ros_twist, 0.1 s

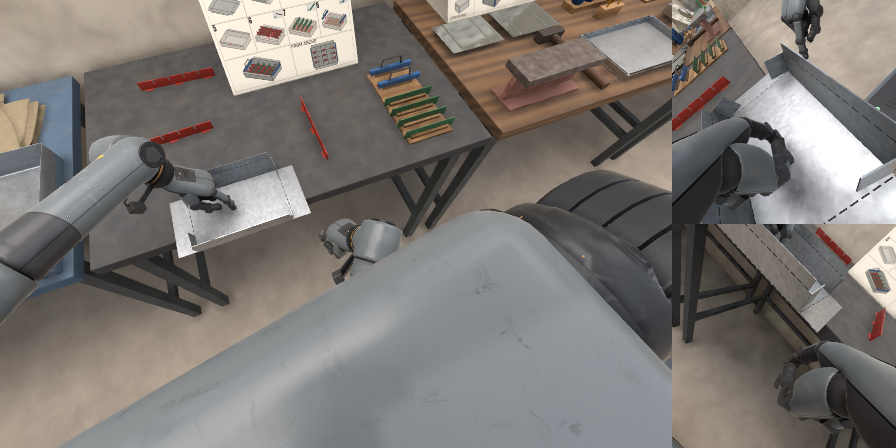R 297 -159 778, -14 0 -99, 99 11 -13, 0, tips 35 77 94, 29 110 121, 6 40 65, -13 38 60. L 551 79 823, 2 19 -98, 15 97 19, 0, tips 35 -77 94, 30 -110 121, 6 -41 64, -13 -37 59. Base. Camera 96 -29 1459, 37 -21 -91, -50 -87 0

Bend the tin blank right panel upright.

right_twist: {linear: {x: 0.000, y: 0.000, z: 0.000}, angular: {x: 0.00, y: 0.00, z: 0.00}}
right_gripper: {position: 0.000}
right_thumb: {thumb_x: 0.000, thumb_y: 0.000, thumb_z: 0.000}
right_index: {index_x: 0.000, index_y: 0.000, index_z: 0.000}
right_middle: {middle_x: 0.000, middle_y: 0.000, middle_z: 0.000}
right_ring: {ring_x: 0.000, ring_y: 0.000, ring_z: 0.000}
left_twist: {linear: {x: 0.000, y: 0.000, z: 0.000}, angular: {x: 0.00, y: 0.00, z: 0.00}}
left_gripper: {position: 0.000}
left_thumb: {thumb_x: 0.000, thumb_y: 0.000, thumb_z: 0.000}
left_index: {index_x: 0.000, index_y: 0.000, index_z: 0.000}
left_middle: {middle_x: 0.000, middle_y: 0.000, middle_z: 0.000}
left_ring: {ring_x: 0.000, ring_y: 0.000, ring_z: 0.000}
cmd_vel: {linear: {x: 0.000, y: 0.000}, angular: {z: 0.00}}
